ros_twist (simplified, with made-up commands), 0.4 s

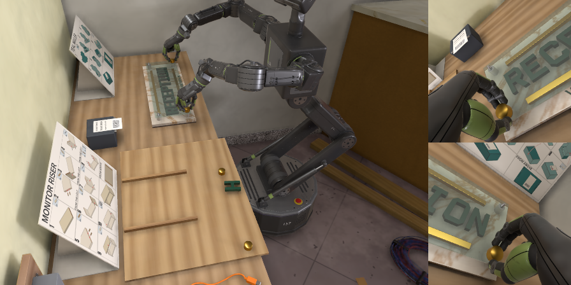R 517 -414 65, -1 0 -100, 99 -16 -1, 20, tips 14 29 124, 24 64 125, 6 64 125, -10 41 58, -21 41 52. L 512 57 64, 0 0 -100, -100 -1 0, 20, tips 16 -29 124, 24 -63 125, 7 -63 125, -9 -41 58, -21 -40 52. Base. Camera 689 1367 984, -17 -74 -65, -98 21 1

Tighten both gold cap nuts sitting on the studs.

right_twist: {linear: {x: 0.001, y: -0.001, z: 0.000}, angular: {x: -0.02, y: 0.00, z: -1.53}}
right_gripper: {position: 0.005}
right_thumb: {thumb_x: 0.000, thumb_y: 0.000, thumb_z: 0.000}
right_index: {index_x: 0.000, index_y: 0.000, index_z: 0.000}
right_middle: {middle_x: 0.000, middle_y: 0.000, middle_z: 0.000}
right_ring: {ring_x: 0.000, ring_y: 0.004, ring_z: -0.004}
right_little: {little_x: 0.000, little_y: 0.000, little_z: 0.000}
left_twist: {linear: {x: -0.002, y: 0.001, z: 0.000}, angular: {x: -0.01, y: 0.02, z: -1.53}}
left_gripper: {position: 0.005}
left_thumb: {thumb_x: -0.003, thumb_y: 0.001, thumb_z: 0.000}
left_index: {index_x: 0.000, index_y: 0.000, index_z: 0.000}
left_middle: {middle_x: 0.000, middle_y: 0.000, middle_z: 0.000}
left_ring: {ring_x: -0.002, ring_y: -0.004, ring_z: -0.004}
left_little: {little_x: 0.000, little_y: 0.000, little_z: 0.000}
cmd_vel: {linear: {x: 0.000, y: 0.000}, angular: {z: 0.000}}
